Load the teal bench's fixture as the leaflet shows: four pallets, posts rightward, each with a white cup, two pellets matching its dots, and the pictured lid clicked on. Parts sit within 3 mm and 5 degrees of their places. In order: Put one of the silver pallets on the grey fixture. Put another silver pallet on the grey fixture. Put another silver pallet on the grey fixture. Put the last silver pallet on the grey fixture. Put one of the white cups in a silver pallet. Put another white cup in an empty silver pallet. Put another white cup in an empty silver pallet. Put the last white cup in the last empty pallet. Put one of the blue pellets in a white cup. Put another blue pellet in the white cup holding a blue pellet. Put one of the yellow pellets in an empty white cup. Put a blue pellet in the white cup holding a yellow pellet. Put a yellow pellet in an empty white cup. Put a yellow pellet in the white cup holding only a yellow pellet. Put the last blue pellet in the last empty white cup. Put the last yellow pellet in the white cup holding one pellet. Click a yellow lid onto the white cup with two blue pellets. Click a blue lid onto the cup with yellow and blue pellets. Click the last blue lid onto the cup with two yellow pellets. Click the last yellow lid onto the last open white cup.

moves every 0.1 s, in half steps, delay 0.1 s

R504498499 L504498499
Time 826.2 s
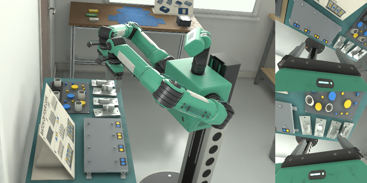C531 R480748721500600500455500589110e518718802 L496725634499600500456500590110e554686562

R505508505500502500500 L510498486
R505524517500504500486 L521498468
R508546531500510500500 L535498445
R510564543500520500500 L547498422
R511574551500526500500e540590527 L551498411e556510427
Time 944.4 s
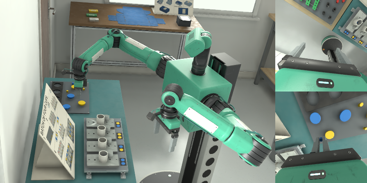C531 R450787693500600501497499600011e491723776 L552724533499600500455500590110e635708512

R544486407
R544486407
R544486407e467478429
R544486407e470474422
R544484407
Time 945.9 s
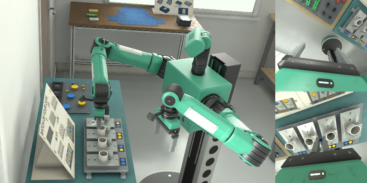C531 R486777614500600501497499600011e476711705 L553724533499600500456500590110e635708512

R528526444
R515534471
R505530493
R501516504
R501504504
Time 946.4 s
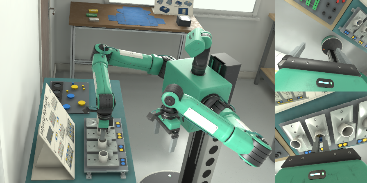C531 R490784606500600501497499600011e477715696 L552724533499600500455500590110e635708512

hold
hold
hold
hold
R501498506
R499500508
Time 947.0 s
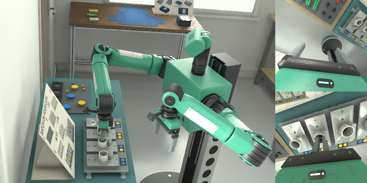C531 R490784606500600501497499600011e477715696 L553724533499600500455500590110e635708512

hold
R501498504
hold
hold
R502498502498500500513
hold
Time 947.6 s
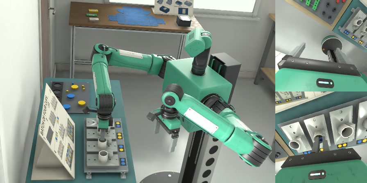C531 R489784606500600500497500600023e477715697 L553724533499600500456500590110e635708512

hold
hold
R501492504
R499472506
R495456519
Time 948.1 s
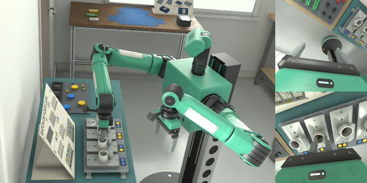C531 R489782607500600500497500600024e477714698 L553724533499600500455500590110e635708512

R488458555
R479472587500498500505
R474492600e493494593
R472504603e497500594
R474508602502498500500e499508596
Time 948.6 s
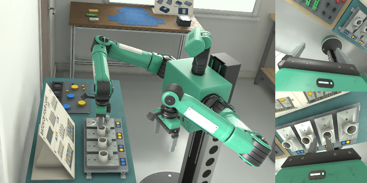C531 R483777628500600499496501600029e475711720 L552724533499600500456500590110e635708512

R476510602e503512597
R474510602500498500500e510514598
R474510602500498500500e516516599
R474510604502498500500e521516594
R474508604502498500500
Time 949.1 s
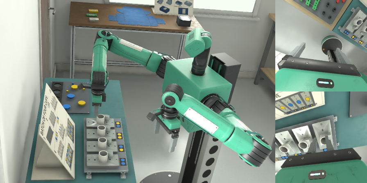C531 R476780657500600500494500600029e479715749 L553724533499600500456500590110e635708512

R474508602500498500500
R474510602500498500500
R474512602502498500500
R474510600502498500500e543518578
R474510600e549518579
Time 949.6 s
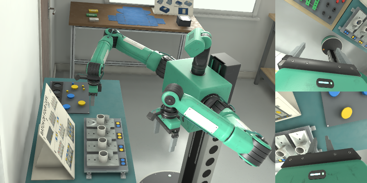C531 R468783685500600500492500600029e490721775 L552724533499600500456500590110e635708512

R474510600500498500500e552522574
R474510602
R474508602500498502500
R474510602
R474510600502498500500
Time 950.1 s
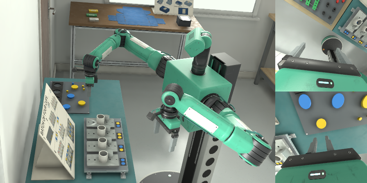C531 R460786713500600499490501600029e506729794 L552724533499600500456500590110e635708512

R474508600502498500500
R474510600
R475512598500498502500
R476516594
R479528585502498500500
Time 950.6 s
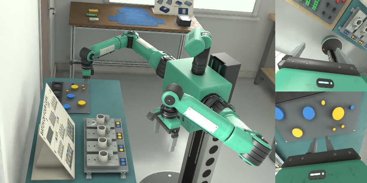C531 R453790741500600499488501599029e520735805 L552724534499600500456500590110e635708512

R484538568
R491544538
R498540513
R502520502
hold
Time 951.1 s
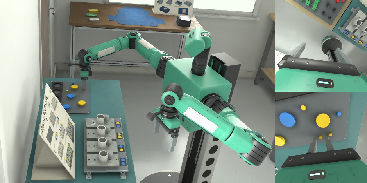C531 R450800751500600500488500599029e523736807 L552724533499600500455500590110e635708512

hold
hold
hold
R504498497
R503498495
hold
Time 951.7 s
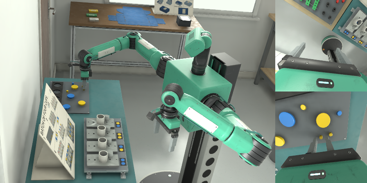C531 R450800750500600500488500599029e523736807 L552724533499600500456500590110e635708512

hold
hold
R502510500
R502522500
R502516500
R502506500
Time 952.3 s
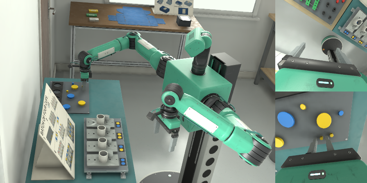C531 R450804750500600500488500599029e523736806 L552724533499600500455500590110e635708512

hold
hold
R502496502500500502471
hold
hold
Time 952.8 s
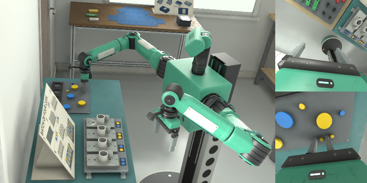C531 R450804750500600500488499599013e523736807 L552724533499600500456500590110e635708512

hold
hold
hold
R503476493
R507454480
R517450448
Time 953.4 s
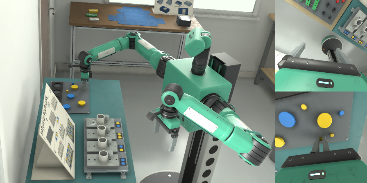C531 R451799748499600500488500599011e523736806 L552724534499600500455500590110e635708512

R527458416
R531468401500500498500e454480472 Le500500500
R532476399e449474465
R532478399
R534482398
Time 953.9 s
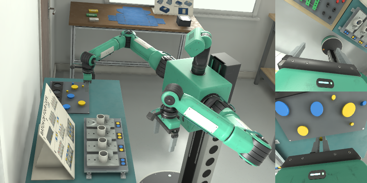C531 R459791722500600501488499599011e511731798 L552724533499600500456500590110e635707512

R534482396
R534480396e441470442
R532480399e441468435
R532480399e442468429
R532480399
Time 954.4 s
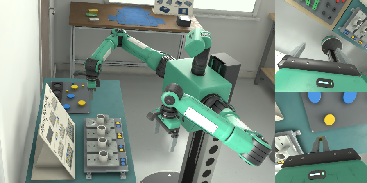C531 R467786693500600501488499599011e494723781 L552724533499600500456500590110e635708512

R532480399
R532480399
R532480399e455474407
R532482399498500500500e460474404
R532480399e466478403
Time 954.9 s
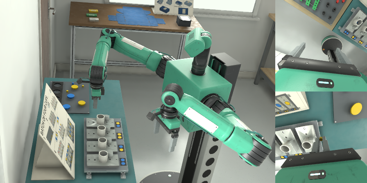C531 R476781664500600501488499599011e481716756 L552724533499600500456500590110e635707512

R532480399e472480399
R532482399e478478392
R531484401
R529488405
R528510420
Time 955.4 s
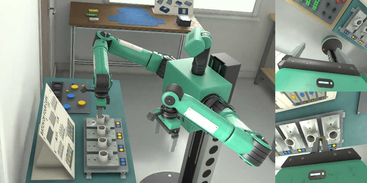C531 R484776635500600501488499599011e476711727 L553724533499600500455500590110e635708512

R521530439
R510536468
R503532493
R501518504
hold
